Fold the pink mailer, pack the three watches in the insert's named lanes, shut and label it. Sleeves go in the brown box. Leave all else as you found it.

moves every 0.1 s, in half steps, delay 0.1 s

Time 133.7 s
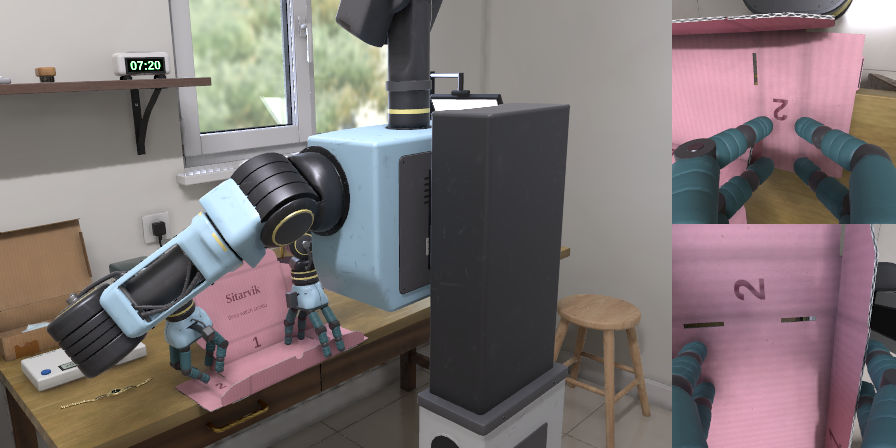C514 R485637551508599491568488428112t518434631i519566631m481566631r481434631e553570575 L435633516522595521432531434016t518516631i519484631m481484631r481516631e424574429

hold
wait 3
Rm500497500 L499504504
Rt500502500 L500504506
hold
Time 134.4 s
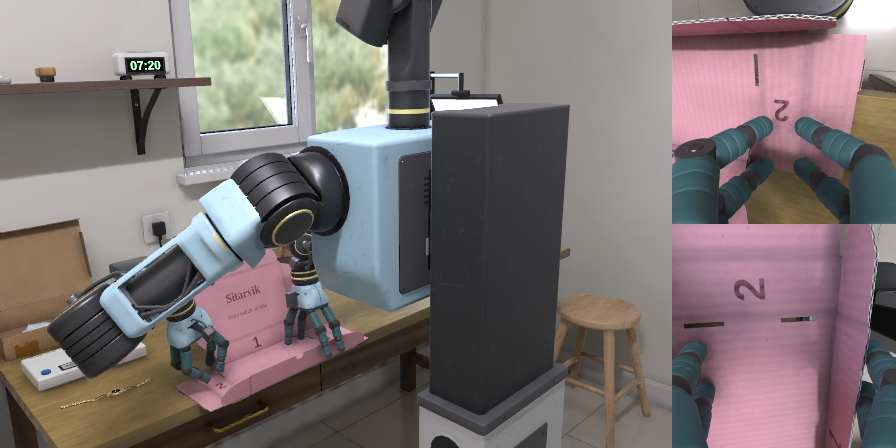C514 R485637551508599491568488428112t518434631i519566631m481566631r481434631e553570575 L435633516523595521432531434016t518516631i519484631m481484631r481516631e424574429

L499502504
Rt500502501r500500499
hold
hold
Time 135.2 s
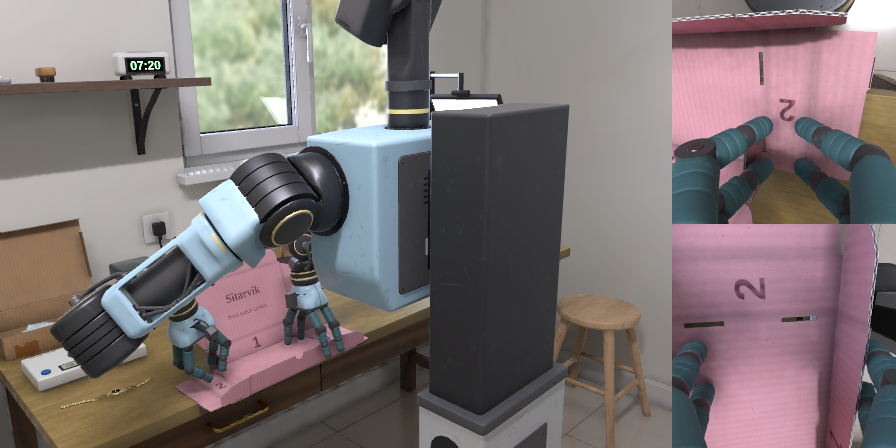C514 R485637550509599491568488428112t519434631i519566631m481566631r481434630e552570575 L436634518523595521432531434016t518516631i519484631m481484631r481516631e425575431

L523506543
L516508539
Rt499501501 L505504515
L495496487
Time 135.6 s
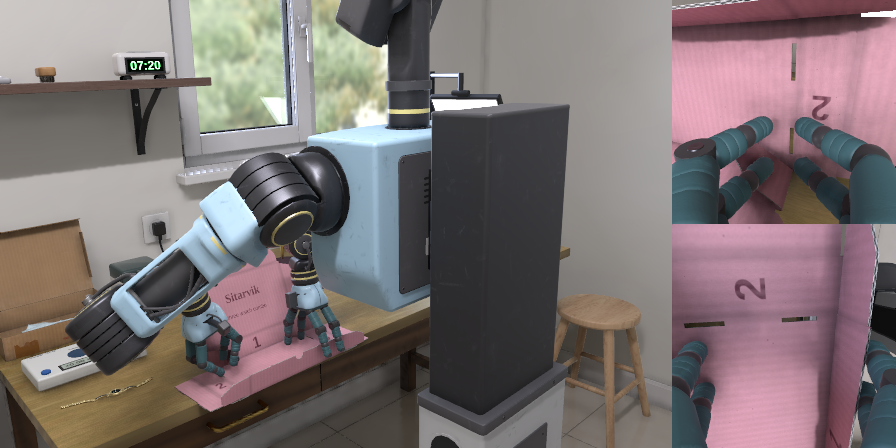C514 R485637551508599491568488428112t519434631i519566631m481566631r481434631e552570575 L441634525523595521432531434016t518516631i519484631m481484631r481516631e426577437

L482482464
L471470454
L469456457
L472448463
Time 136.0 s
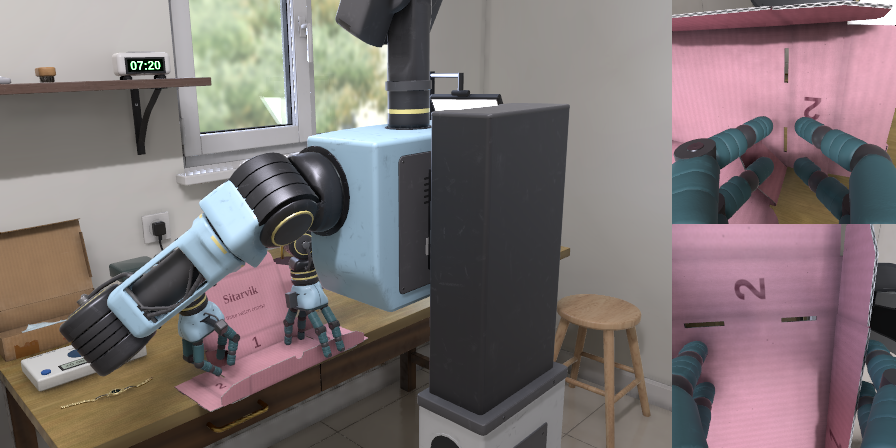C514 R485637551509599491568488428112t519434631i519566631m481566631r481434631e552570575 L438631520523595521432531434016t518516631i519484631m481484631r481516631e424574431

L488458457
L503474443
L518490424
L526494410
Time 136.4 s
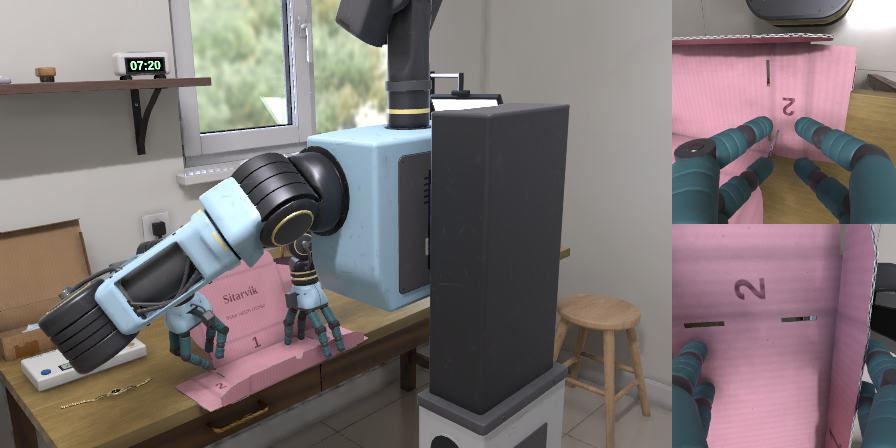C514 R485637551509599491568488428112t519434631i519566631m481566631r481434631e552570575 L436625513522595521432531434016t518516631i519484631m481484631r481516631e423571426

L531496398
L534502401
L535526429
L537550463
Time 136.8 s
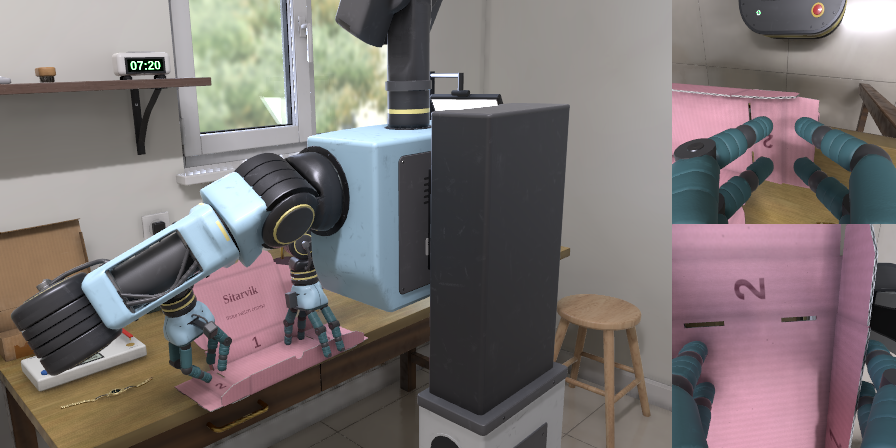C514 R485637550509599491568488428112t519434631i519566631m481566631r481434631e552570575 L440624498522595522432531434016t518516631i519484631m481484631r481516631e423563411

L531566490
L520566508
Rm500499500r500501500 L502548521
L486528530
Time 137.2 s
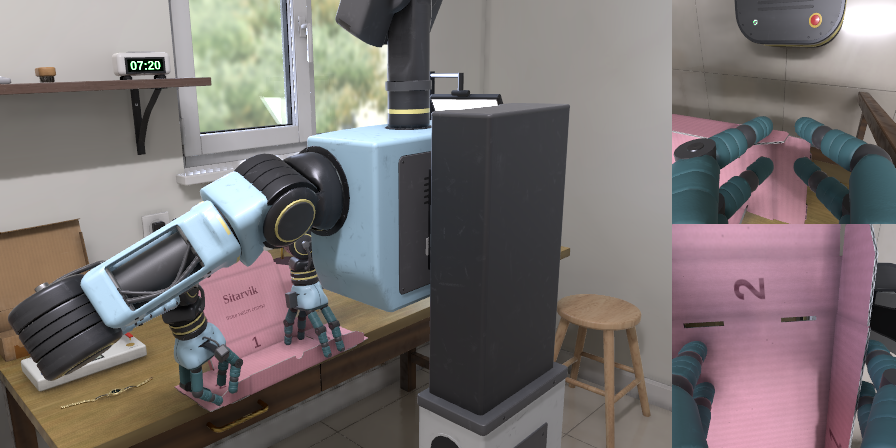C514 R485637550509599491568488428112t519434631i519566631m481566631r481434631e552570575 L446634494523595521432531434016t518516631i519484631m481484631r481516631e426566409

L473512535
L469506539
Rt499502501r500501501 L474500549
L480498557e495524550
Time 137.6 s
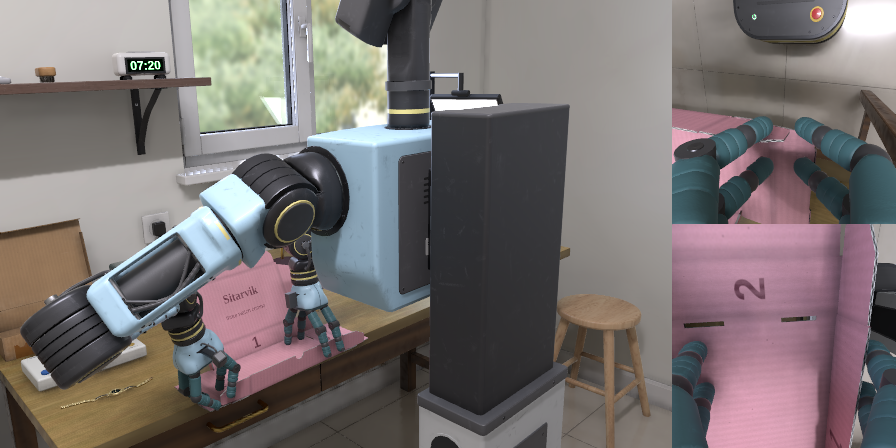C514 R485637550509599492568488428112t519434631i519566631m481566631r481434631e552570575 L443636498523595521432531434016t518516631i519484631m481484631r481516631e426568412

Rm500499501 L494498563e495524555
Rt499502500 L505498562
L519498556
L529500548
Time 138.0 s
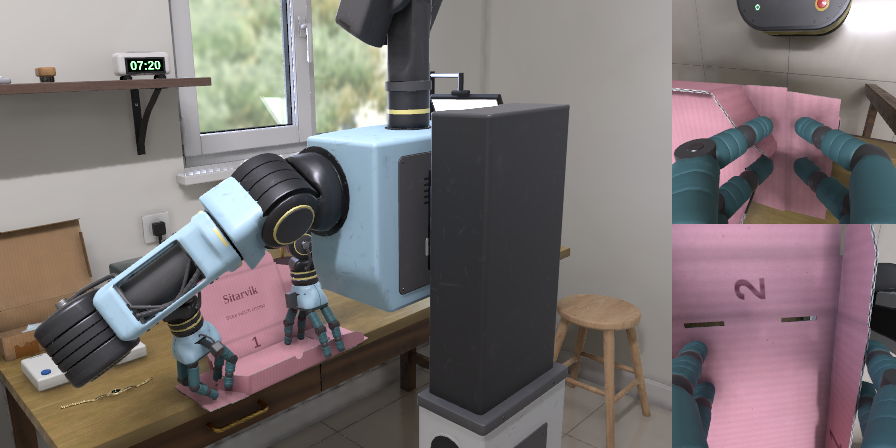C514 R484637551508599491568488428112t519434631i519566631m481566631r481434631e552570575 L441636508523595521432531434016t518516631i519484631m481484631r481516631e425574423

L537500540
L542502531
Rt499502501 L543502521
L539502514
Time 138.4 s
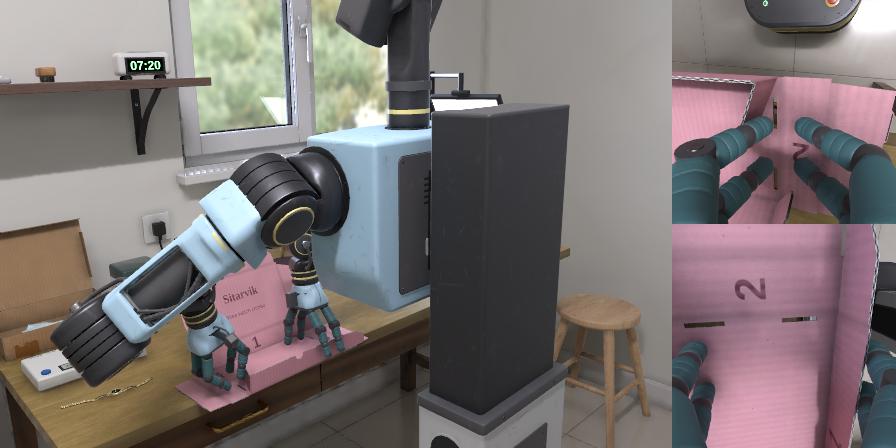C514 R485637551508599491568488428112t519434631i519566631m481567631r481434631e553570575 L446636514523595521432531434015t518516631i519484631m481484631r481516631e426576427

L513500507i500500499
L484498499
L461488486
L449476475
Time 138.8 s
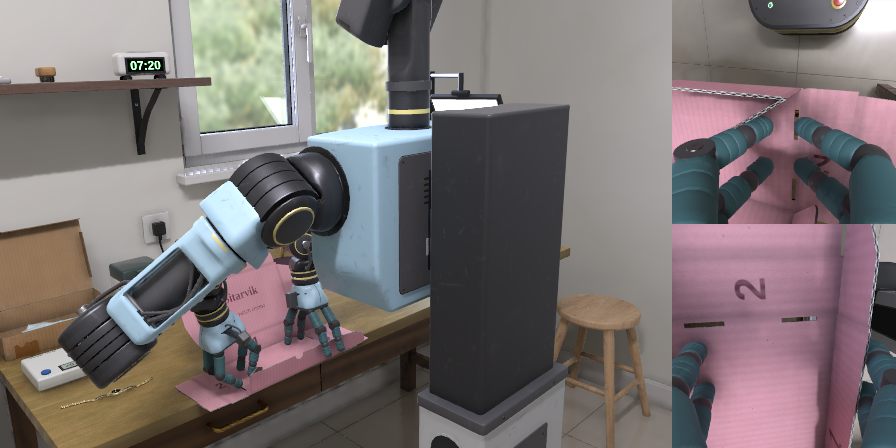C514 R485637551508599491568488428112t519434631i519566631m481567631r481434631e553570575 L450636515523595521432531434015t518516631i519484631m481484631r481516631e427578429

Rm500498500 L452458472i500500501
L464450475
L477460484
Rr500502500 L488478492
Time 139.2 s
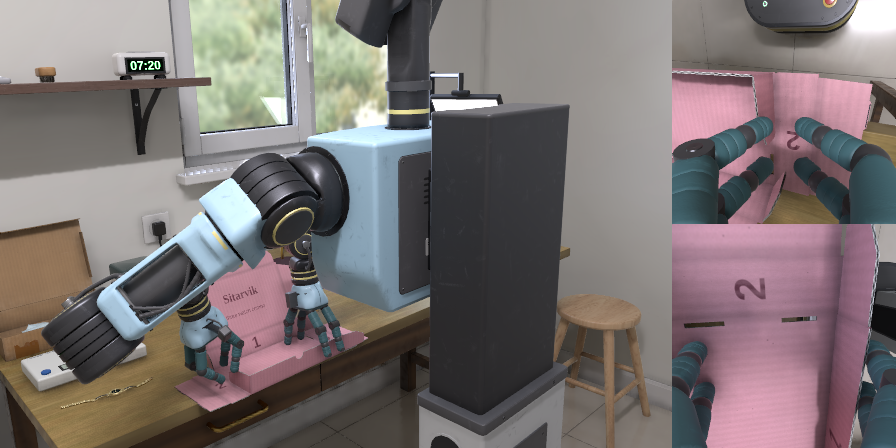C514 R485637551508599491568488428112t519434631i519566631m481566631r481434631e553570575 L442630511523595521432531434015t518516631i519484631m481484631r481516631e424573424

Rt499502502m500498501
hold
hold
Rt499502501m500499501r500501501
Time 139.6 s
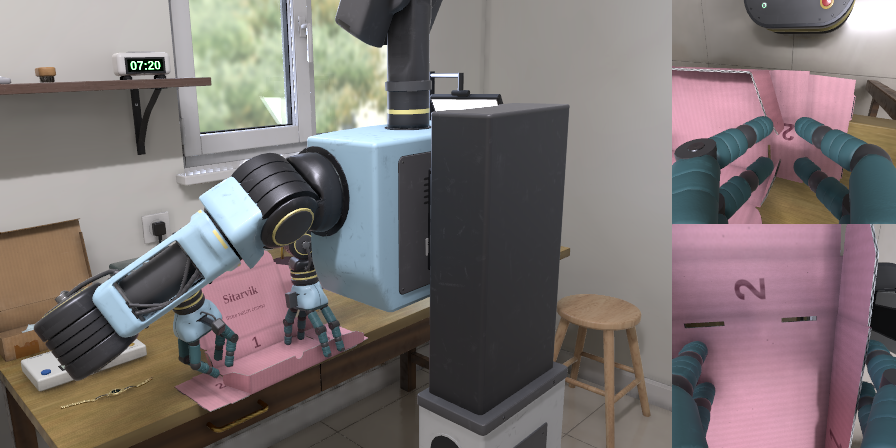C514 R485637551508599491568488428112t518434632i519566631m481566631r481434631e552570575 L441627510523595521432531434015t518516631i519484631m481484631r481516631e424571423

L500504489508494494500t500502500i500498500m500498500r500502500
L503508465522486482500
Rt499502500 L504512436536478473500t500502500
L506514413543474469500
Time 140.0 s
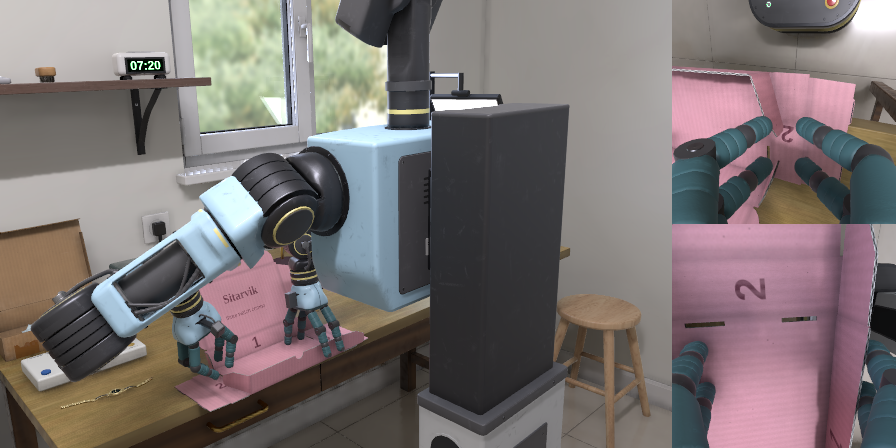C514 R484637551509599492568488428112t518434632i519566631m481567631r481434631e552570575 L441628508525593526435536433018t518517631i519483631m481483631r481517631e424570418

L507514403544474467500
L507512403543476469500
L505514412541476470500
Rm500498501 L498534425540474471500
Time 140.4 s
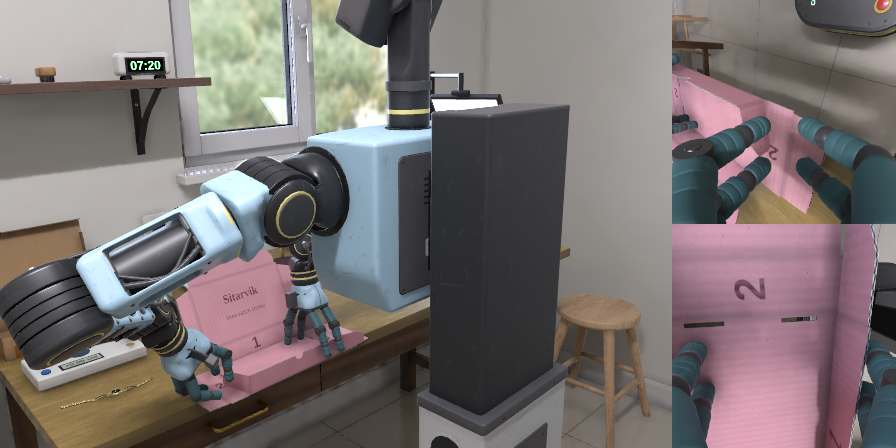C514 R485637551508599491568488428112t518434631i519566631m481566631r481434631e552570575 L444630494537578551453562438020t518518631i519482631m481482631r481518631e427553398

L490556437537472474500
Rm500497500 L484578455532474480500
L483590474524480486500
Rt500502501 L490586505
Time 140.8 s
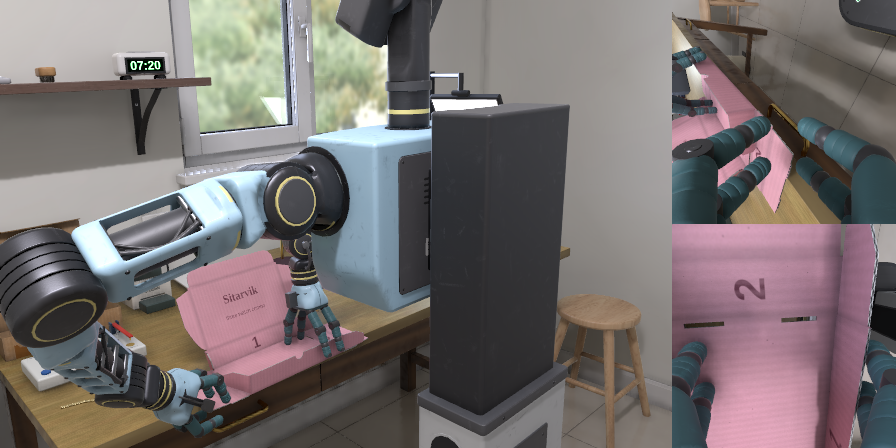C514 R485637551508599491568488428112t518434631i519566631m481566631r481434631e553570575 L443638483539557572474582449020t518518631i519482631m481482631r481518631e430552393

L494572536
Rm500499501 L504548555501498499500
L508526559500500500500
L509498546496502502500
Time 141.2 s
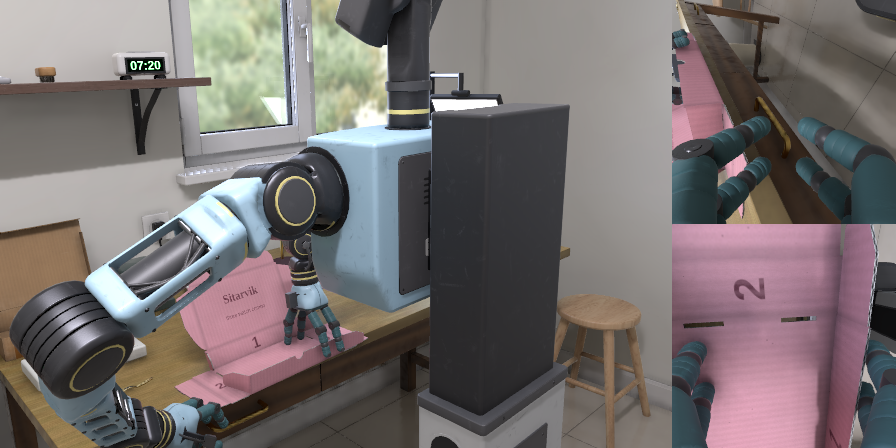C514 R485637551508599491568488428112t518434631i519566631m481565631r481434631e553570575 L442649486538553576477585452020t518518631i519482631m481482631r481518631e433562395

Rm500499501r500502501 L507476528490506505500
L505460518485510508500m500494502
Rt499504502r500504502 L503450514483514509500t500501500i500499500m500488504r500501500
Rt499505502 L501450517482518511500m500484505
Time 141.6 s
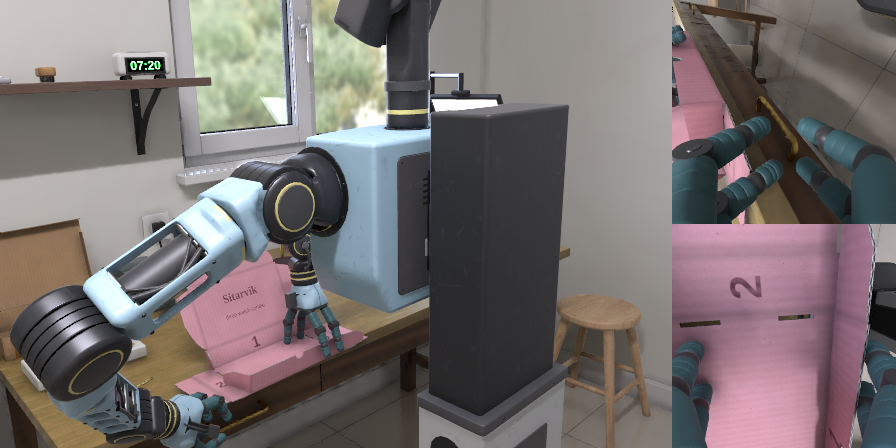C514 R484637551509599491567488427112t519432630i519566631m481566631r481432630e553570575 L443647491538556573475583450020t518518631i519482631m481493627r481518631e431562398

Rt499506502m500499500r500505502 L498452523479524514500m500481506
Rr500506502 L490456526475528515500m500484504
Rt499507502 L485458525472532518500t500502500i500498500m500488502r500502500
Rt499507503r500507503 L481460529474528519500
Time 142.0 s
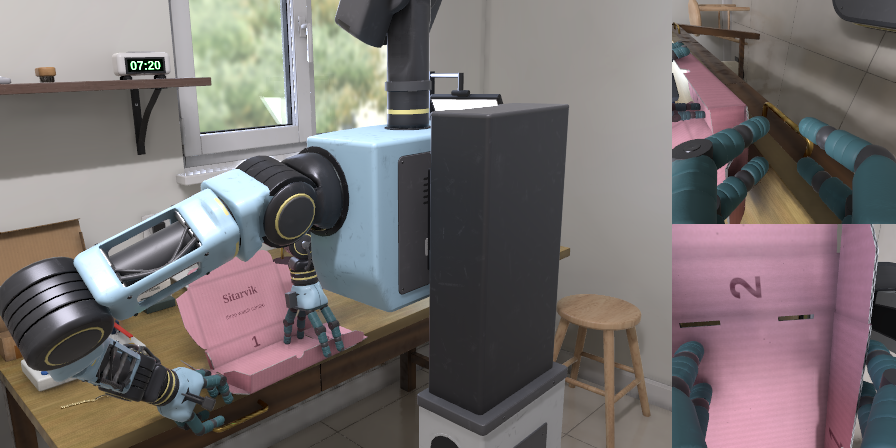C514 R484637551508599491568488427112t519432630i519566631m481567631r481432630e553570575 L443639493542566562464575445021t518519631i519481631m481478632r481519631e426556400

L482464538474524522500m500496500
Rt498507503r500507503 L482466543475522521500m500499499
Rt498508503 L484466547477520522500t500502500i500498500m500499499r500502500
Rr500508503 L484468550478514521500m500500499
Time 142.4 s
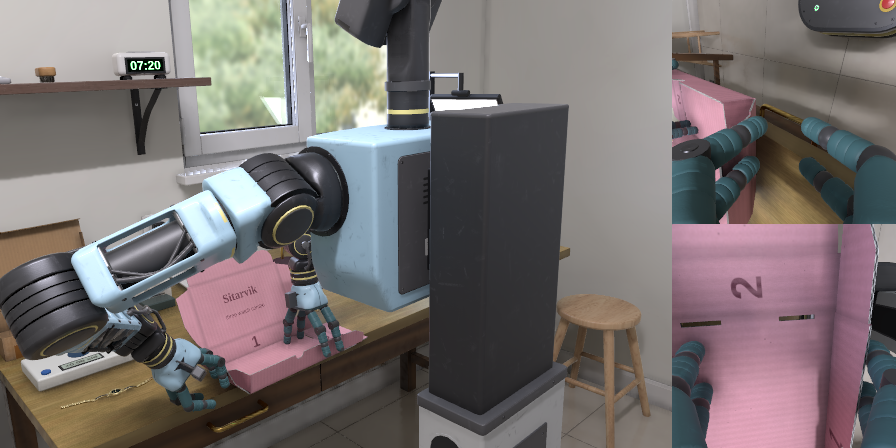C514 R484637551508599491568488427112t519432630i519566631m481566631r481432630e552570575 L440634498542578546448562442025t518521631i519480631m481472633r481520631e423556406

Rm500498501 L488472551478508521500m500501499
Rt498508503 L491476554480502519500
Rr500508503 L494478554482500519500m500502500
Rt498509503 L496482543486500515500m500502500
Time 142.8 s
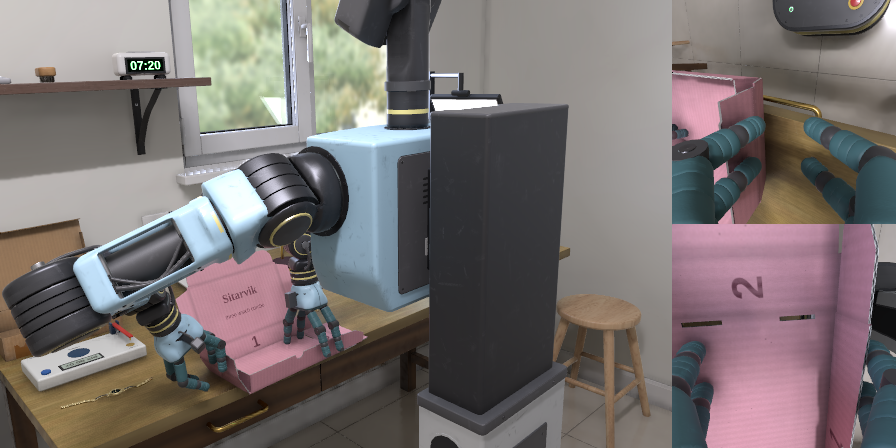C514 R484637551508599491568488427112t519433631i519566631m481566631r481433631e552570575 L437629507535588532437547438028t518523631i519478632m481474631r481522631e420561417

Rr500508503 Lm500502500
hold
Rr500508503 Lm500501500
hold
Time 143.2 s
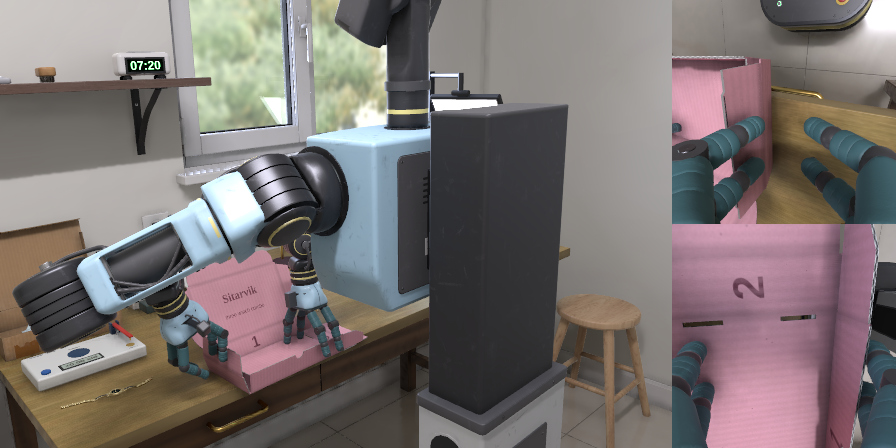C514 R484637551508599492568488427112t519434631i519566631m481566631r481433631e552570575 L437627511530591528435541436028t518523631i519478632m481477631r481522631e419562421

hold
Rr500509503
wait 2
Rm500497501 L503500500
Rt498508503
hold
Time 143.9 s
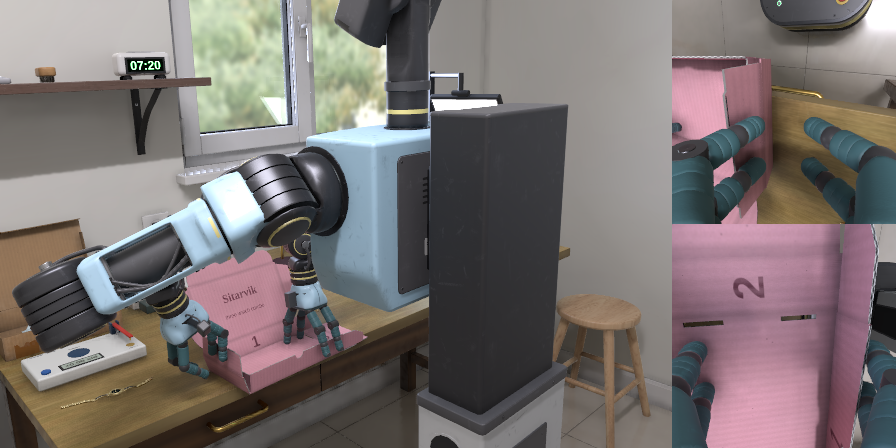C514 R484637551508599492568488427112t519434631i519566631m481566631r481434631e552570575 L437627511530591528435541436028t518523631i519478632m481478631r481522631e419562421

hold
Rm500498501 L513498512499500501500
Rr500509503 L524494525497500503500
Rt498509503 L531492534496500504500
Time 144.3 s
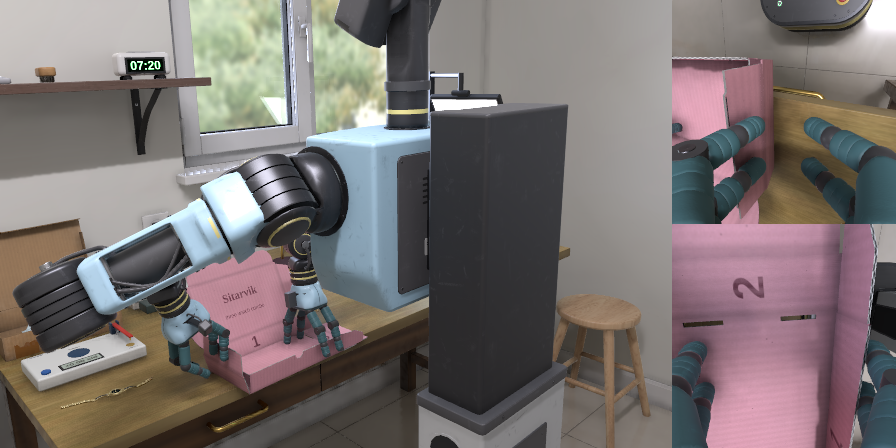C514 R484637551508599492568488427112t519434631i519566631m481566631r481434631e552570575 L438627512530591527435541436028t518523631i519478632m481478631r481522631e419562421

L534492537496498504500
Rm500498501 L535502535
L535512533
L528520526503500497500i500498500
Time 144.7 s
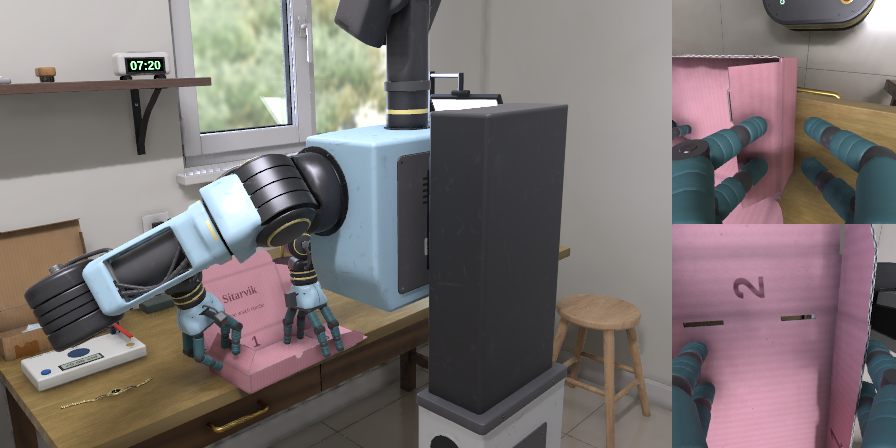C514 R484637551508599492568488427112t518434631i519566631m481566631r481434631e552570575 L443626517528593526434538435026t518523631i519480631m481479631r481522631e419565427

L521524519507500493500i500497500m500497501
L513526512511500488500i500496500
L509526508511500491500t500499500
L507522507499500501500i500499500
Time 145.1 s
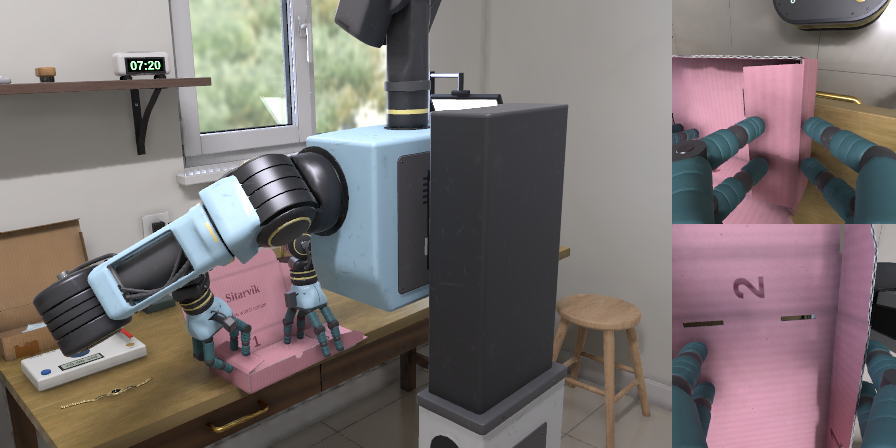C514 R484637551508599492568488427112t518434631i519566631m481566631r481434631e552570575 L446630521532590530436544437029t518522631i519477631m481479631r481522631e420568429

L506516505486500515500i500501500
L507512507475500524500m500496501
Rt499508503 L507510507471500528500
L506506505477500522500m500497501r500499500
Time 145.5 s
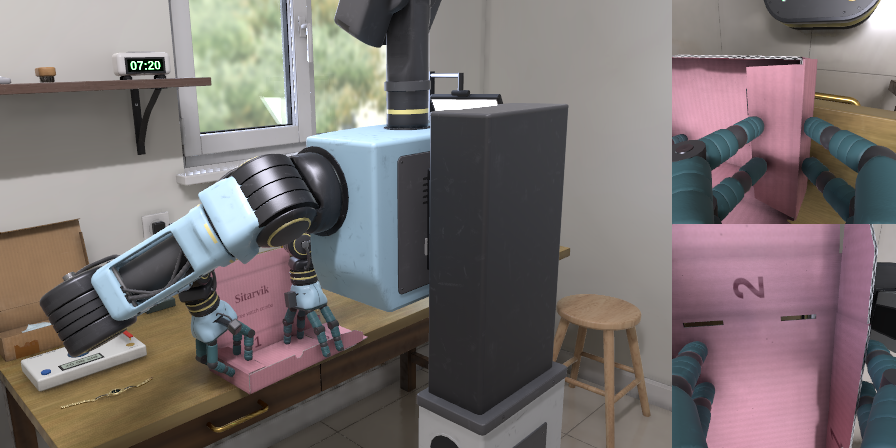C514 R484637551508599492568488427112t518434631i519566631m481566631r481434631e552570575 L447632521523595521433531433029t518522631i519477631m481477631r481523631e421569435

L503504503488500513500t501500500
L500502500501500499500
Rm500498500 L499502499511500488500r500499499
Rt499509503 L497500497516500482500t500499500m500499501
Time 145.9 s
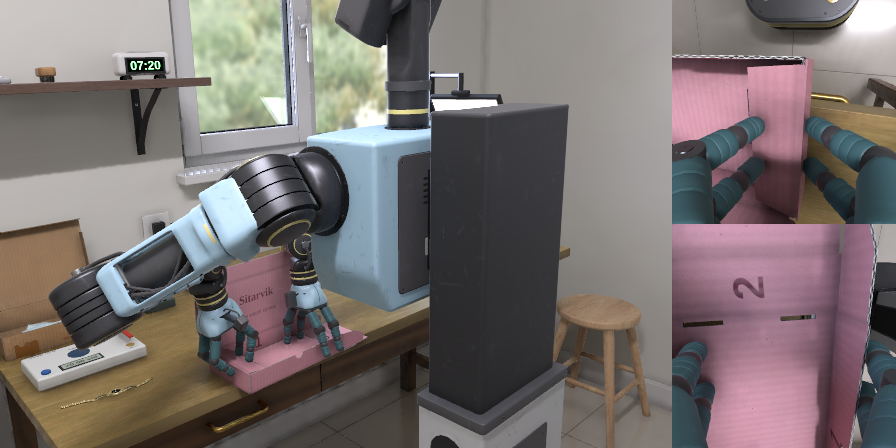C514 R484637551508599492568488427112t518434631i519566631m481566631r481434631e552570575 L447632521520596518432527432029t519523631i519478631m481476631r481523632e421569438

L497498497519500482500
L499498499515500487500m500501501
Rr500509504 Lm500502499
L501502501496500504500t500494498i500507498m500509497r500493498
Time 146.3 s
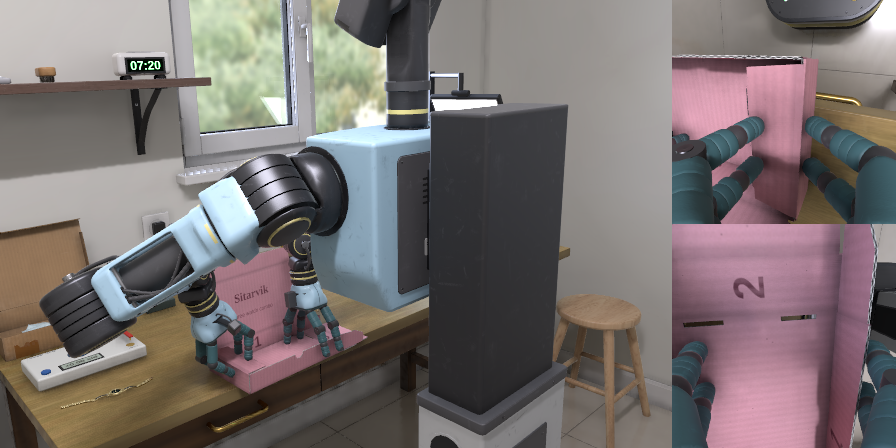C514 R484637551508599492568488427112t518434631i519566631m481565631r481434631e552570575 L447632521528592527435539435030t519523631i519477631m481475632r481523631e421569432

L503504503485500513500t500493498i500509498m500511497r500491498
Rt499508503m500499501 L504506504478500521500m500509497
L506506505477500522500i500505499m500505499r500492498
Rr500509503 L505506507477500525500
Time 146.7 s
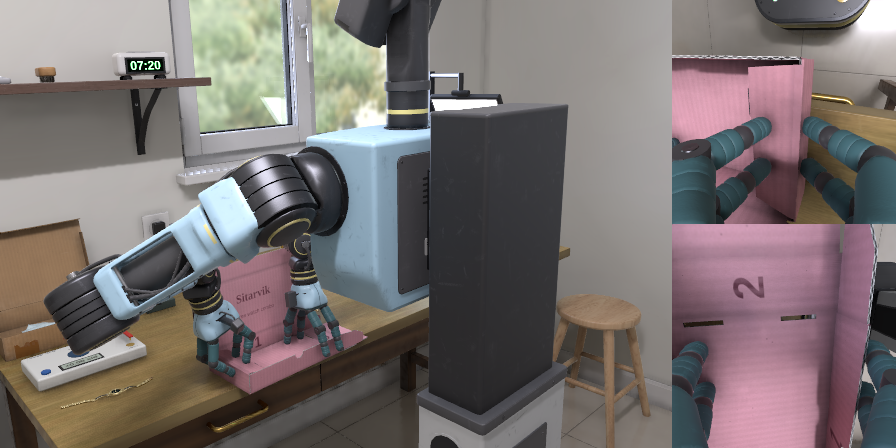C514 R484637551508599492568488427112t518434631i519566631m481566631r481434632e553570575 L447632521522596520432530433021t519521631i519483630m481482630r481520630e421569435

L506506505477500525500
Rr500509502 L503504506484500518500i500501500m500500501r500495499
L504502504491500510500t500498500i500499501m500498501r500497500
Li500498501m500497501r500499500
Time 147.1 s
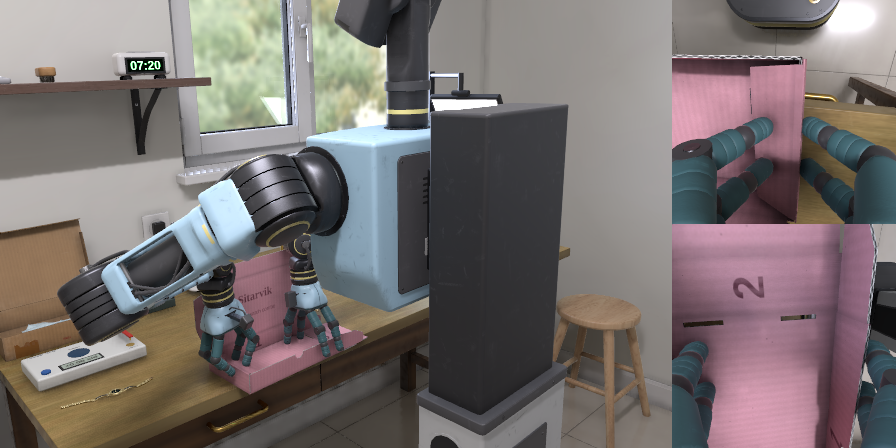C514 R484637551508599492568488427112t518434631i519566631m481566631r481434631e552570575 L447633521510599509430514430019t519520630i519484630m481483630r481520630e421570443

L503502503t500499500i500497501m500496501r500499500
Lt500499500i500497501r500499500
Rt500507502 Li500496501m500499500
L501504501499500501500t500497499i500499500m500503499r500496499
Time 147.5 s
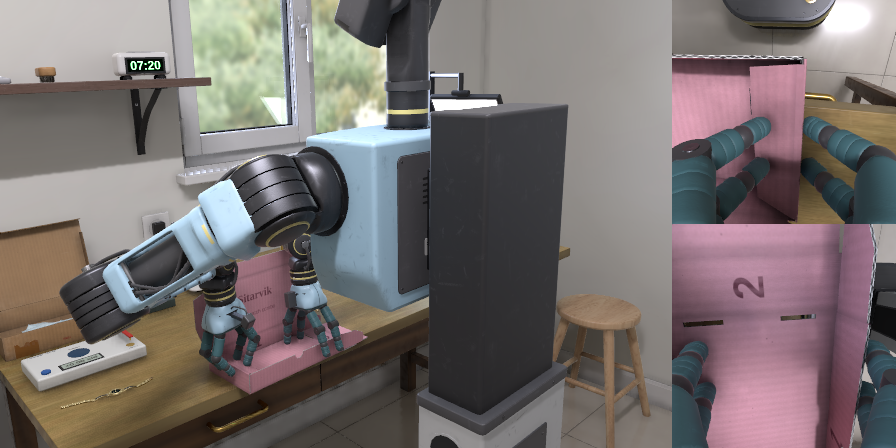C514 R484637551508599492568488427112t518434631i519566631m481566631r481435631e552570575 L447633521509599508429512430022t519521631i519482630m481480631r481521631e421570444

L501508501495500506500t500494498i500504499m500507498r500492498
L503512503489500509500i500506498m500507498r500491497
Rr500508503 L503514503485500513500t500494498i500507498m500507498r500491497
L503516503484500515500t500494498i500506498m500507498r500491497
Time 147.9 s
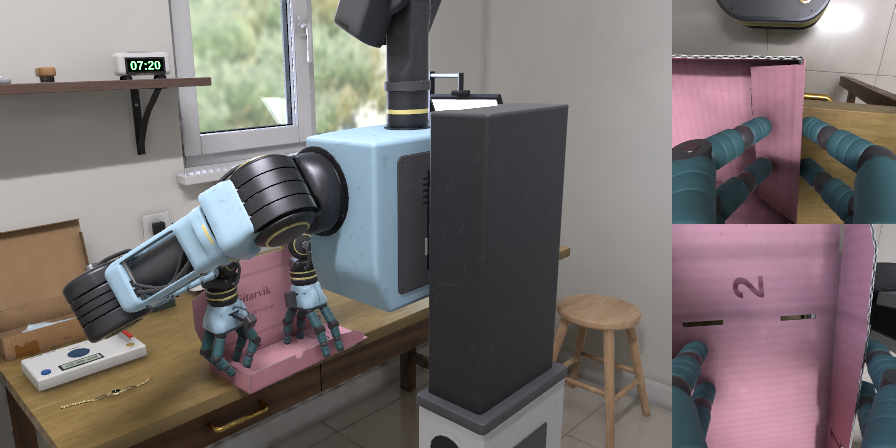C514 R484637551508599492568488427112t519434631i519566631m481566631r481434631e552570575 L447634521505600504429506430018t519519630i519484630m481483630r481519630e422570447

L503516503485500516500t500493498i500506498m500507497r500490497
L503516503484500518500i500506498m500508497r500489497
Rm500499500 L503514503484500518500t500493498i500506498r500488496
L501514501t500493498i500507498m500507498r500488496
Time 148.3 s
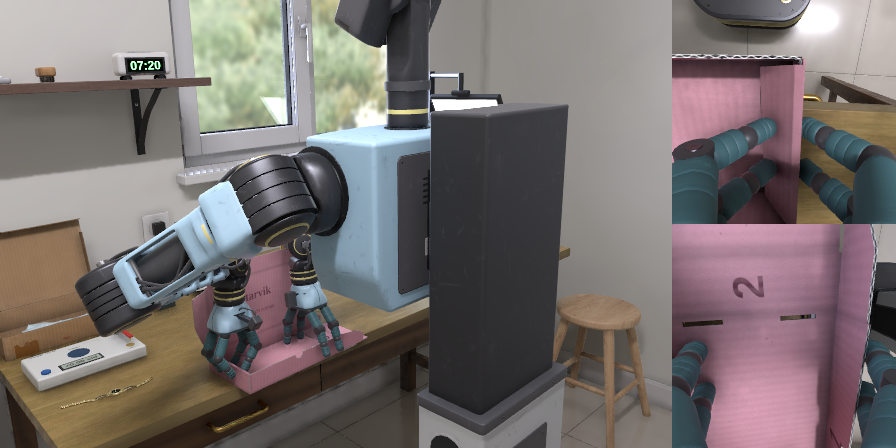C514 R484637551508599491568488427112t519434631i519566631m481566631r481434631e552570575 L447635521497600496429495430013t519517629i519487629m481487628r481517629e423571451

L497516497501500499500t500492498i500506498m500507498r500487496
L493518493514500485500t500492498i500506498r500486495
Rt499507502 L493516493514500485500t500491498i500506498m500507498r500486495
Rr500508503 L494514495509500490500t500492497i500508497m500509497r500485494
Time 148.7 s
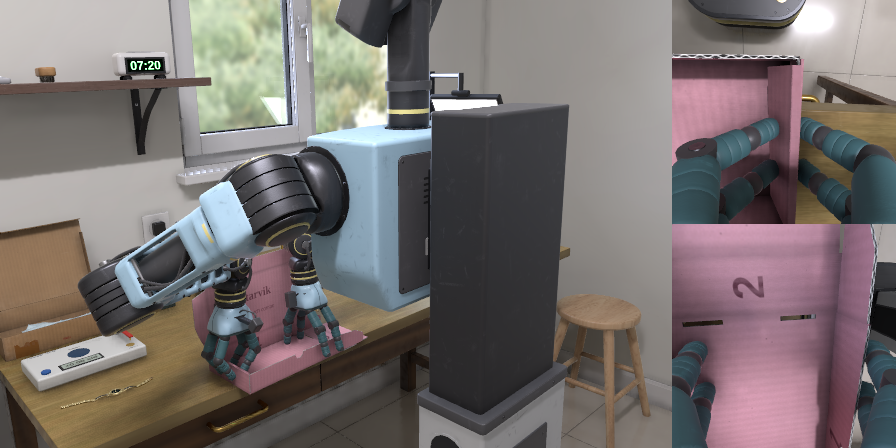C514 R484637551508599491568488428112t519434631i519566631m481566631r481434631e552570575 L446636520499600498429498430009t519514629i519489628m481489628r481514628e423571450

Lt500492497i500512494m500513494
Rt499507503m500500501 Lt499492497i500514494m500514494r500485494
Rm500501500 L499512499t499491496i500515493m500515493r500484493
Lt500490496i500516493m500516492r500483492
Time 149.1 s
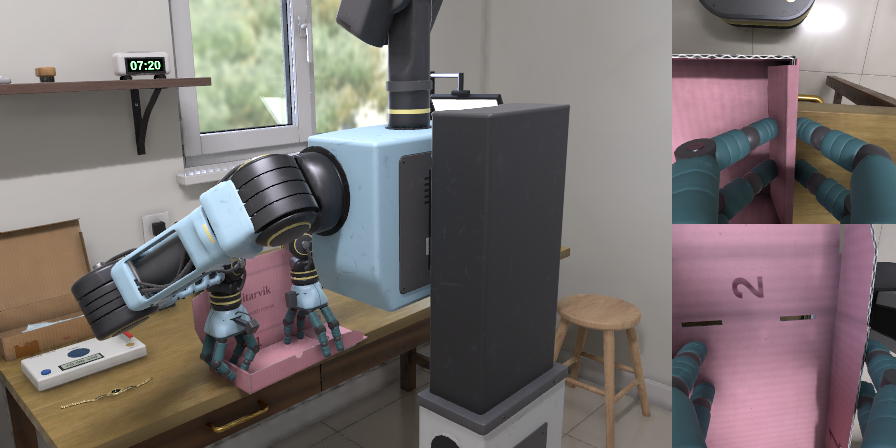C514 R484637551508599491568488428112t519434631i519566631m481566631r481434631e552570575 L446636520501600500429500430008t519513628i519489628m481489628r481513628e423571448

Li500517492m500517492r500482492
Lt500489495i500518491m500518491r500481491
hold
hold
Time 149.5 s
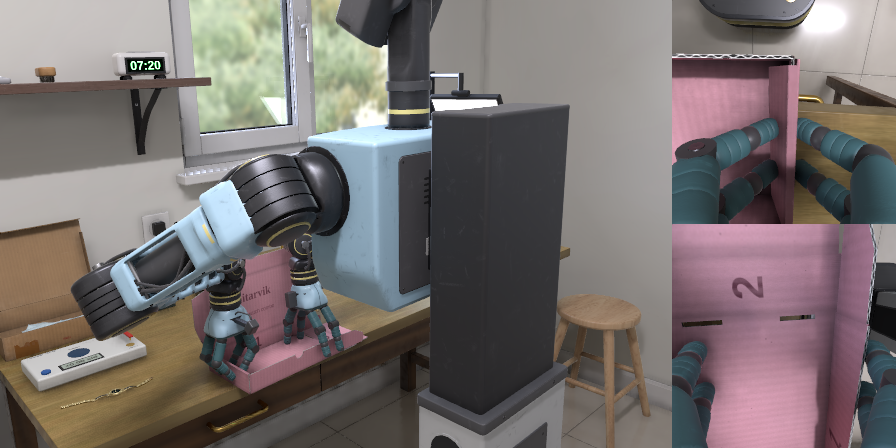C514 R484637551508599492568488428112t519434631i519566631m481566631r481434631e552570575 L446636520501600500429500430007t519513628i519489628m481489628r481513628e423571448

L499500501500500500500
hold
Rr500509504
hold
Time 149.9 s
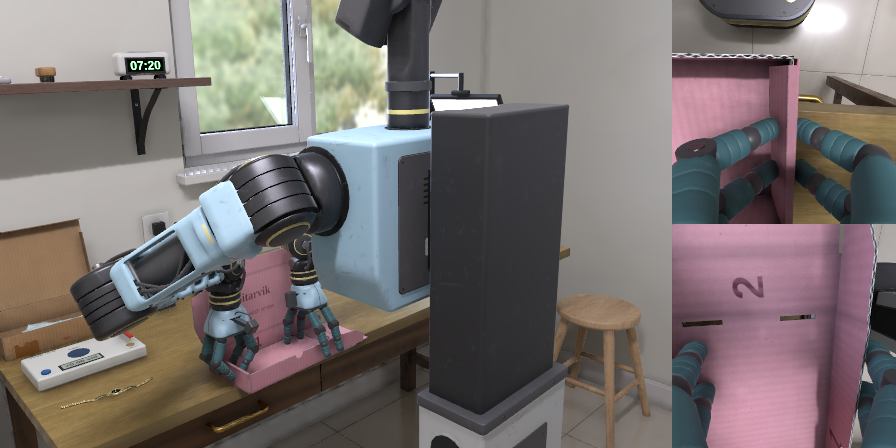C514 R484637551508599492568488428112t519434631i519566631m481567631r481434631e552570575 L446636520501600500429501430007t519513628i519490628m481489628r481513628e423571448

Rm500499500 L500500500
Rr500508503
hold
hold
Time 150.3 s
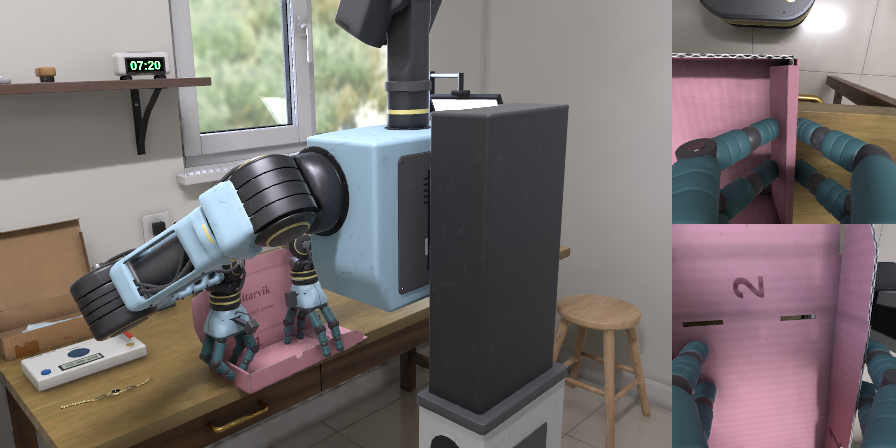C514 R484637551508599491568488428112t518434631i519566631m481566631r481434632e553570575 L446636520501600500429501430007t519513628i519490628m481489628r481513628e423571448

hold
Rr500508502 Lt500494498i500509496m500510496r500489496
Lt500499500i500501500m500501500r500499500
Lt500502500i500498500m500498500r500502500
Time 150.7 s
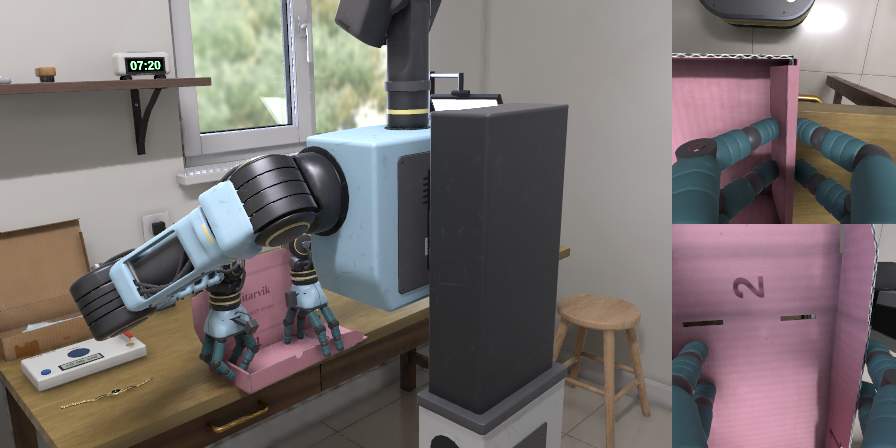C514 R484637551508599491568488428112t518434631i519566631m481566631r481434631e553570575 L446636520501600500429501430008t519513628i519489628m481489628r481513628e423571448

Li500498500m500498500
Rt500506502r500507502
hold
hold
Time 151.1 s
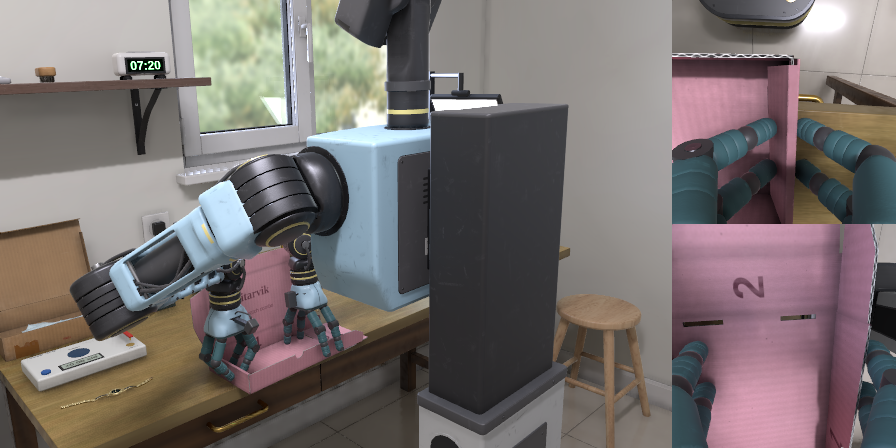C514 R484637551508599492568488428112t519434631i519566631m481566631r481434631e552570575 L446636520501600500429501430012t519515628i519487628m481487628r481515628e423571448

Rm500499501
Rr500507503 L500506500
L500512500
Rt500506502 L499516499t500501503i500493503m500494503r500501503
Lt500506503
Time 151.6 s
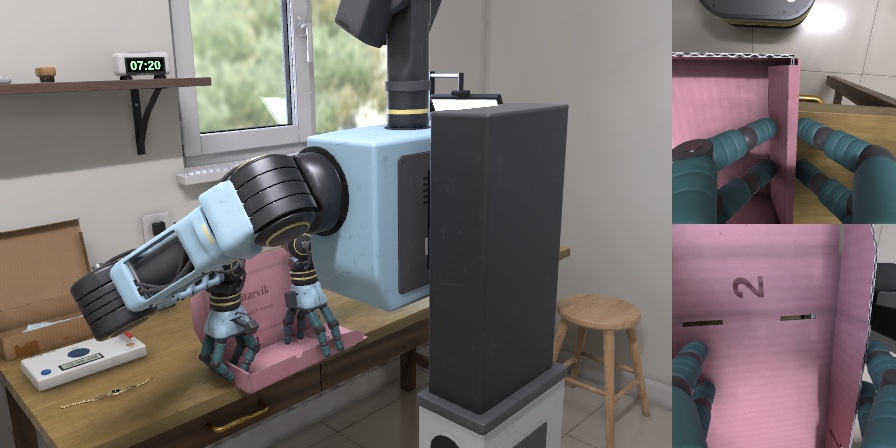C514 R484637551508599491568488428112t519434631i519566631m481567631r481434631e552570575 L446637520501600500429501430012t519515628i519487628m481486628r481515628e423571448

L500508497r500500502
Lr500497501
Lr500496500
Rt499505502 L500502500r500495500
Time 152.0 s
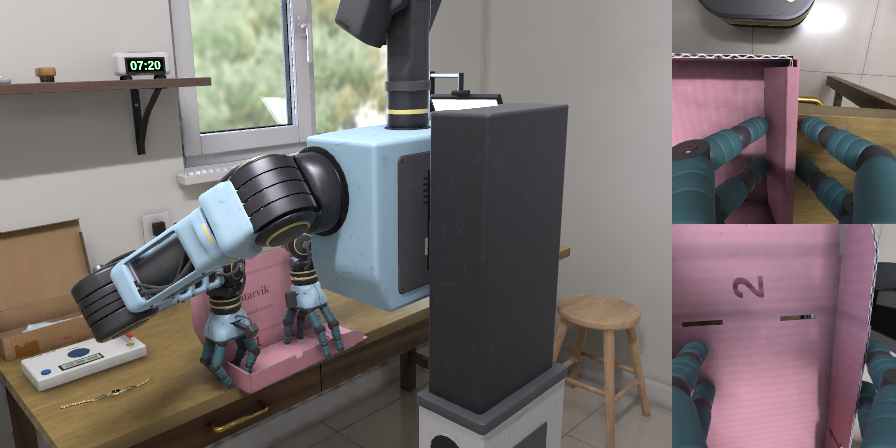C514 R484637551508599491568488428112t519434631i519566631m481567631r481434631e552570575 L446638520501600500429501430024t519521631i519480631m481480631r481515631e423572448

Lr500495500
Rm500498500 Lt500492497i500512496m500512496r500489495
Lt500482493i500525489m500526489r500476487
Lt500475488i500536480m500536479r500466476
Lt500482491i500532481r500466477
